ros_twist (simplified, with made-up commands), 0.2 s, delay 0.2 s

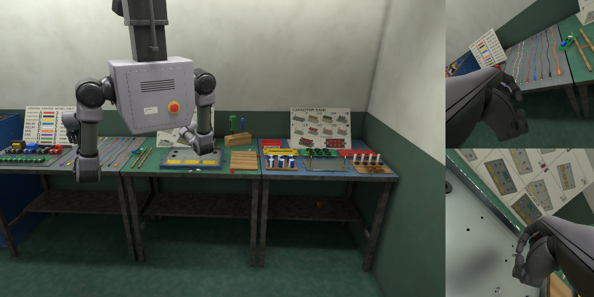R 499 -388 844, -13 -19 -97, 86 -51 -1, 0, tips 16 37 108, 22 55 110, 5 43 68, -12 41 60, -27 39 54. L 459 308 1007, 0 0 -100, -100 0 0, 6, tips 16 -31 108, 22 -61 109, 5 -43 74, -11 -40 66, -27 -38 60. Base. Camera -1110 245 1599, 82 -40 -40, -45 -90 -1

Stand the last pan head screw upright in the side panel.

right_twist: {linear: {x: -0.006, y: -0.006, z: -0.057}, angular: {x: -0.14, y: 0.05, z: 0.03}}
right_gripper: {position: 0.001}
right_thumb: {thumb_x: 0.000, thumb_y: 0.000, thumb_z: 0.000}
right_index: {index_x: 0.000, index_y: 0.000, index_z: 0.000}
right_middle: {middle_x: 0.000, middle_y: 0.000, middle_z: 0.000}
right_ring: {ring_x: 0.000, ring_y: 0.000, ring_z: 0.000}
right_little: {little_x: 0.000, little_y: 0.000, little_z: 0.000}
left_twist: {linear: {x: 0.000, y: 0.000, z: 0.000}, angular: {x: 0.00, y: 0.00, z: 0.00}}
left_gripper: {position: 0.006}
left_thumb: {thumb_x: 0.000, thumb_y: 0.000, thumb_z: 0.000}
left_index: {index_x: 0.000, index_y: 0.000, index_z: 0.000}
left_middle: {middle_x: 0.000, middle_y: 0.000, middle_z: 0.000}
left_ring: {ring_x: 0.000, ring_y: 0.000, ring_z: 0.000}
left_little: {little_x: 0.000, little_y: 0.000, little_z: 0.000}
cmd_vel: {linear: {x: 0.000, y: 0.000}, angular: {z: 0.00}}
